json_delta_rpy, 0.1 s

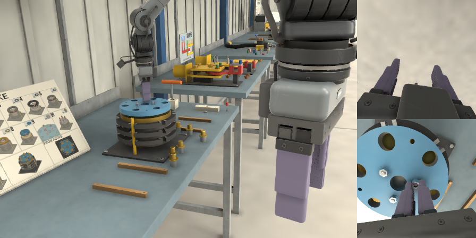R 12 -678 187, 0 0 -100, -65 -76 0, 12. L 599 129 332, 0 0 -100, -100 -9 0, 64. Base. Camera 927 234 523, -73 -60 -32, -63 78 -3

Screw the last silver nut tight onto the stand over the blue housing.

{"right": {"position": {"x": 1.2, "y": 0.0, "z": 0.0}, "rotation": {"roll": 0.0, "pitch": 0.0, "yaw": -6.3}, "grip": 0.08}}
